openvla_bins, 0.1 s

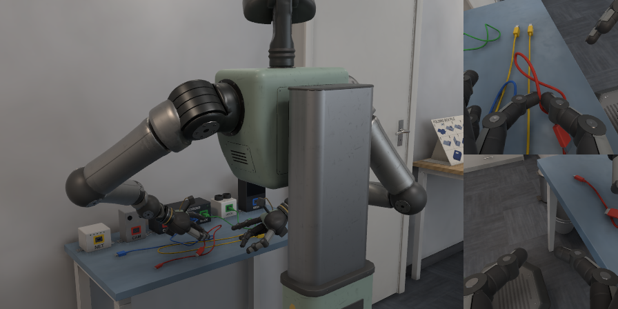R 50 283 1463, -75 63 -18, -37 -18 91, 30, tips 0 -25 145, 23 103 129, 0 23 147, -23 102 129. L -92 270 1599, 73 45 51, 36 38 -85, 0, tips 0 8 146, 23 -78 145, 0 -7 148, -23 -80 145. Base. Camera 1423, -1 -98 -20

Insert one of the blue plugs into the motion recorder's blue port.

128 128 128 128 128 128 61 128 128 128 128 128 128 128 128 128 128 128 128 125 126 127 126 130 130 0 128 128 128 128 128 128 128 128 128 128 128 128 128 128 128
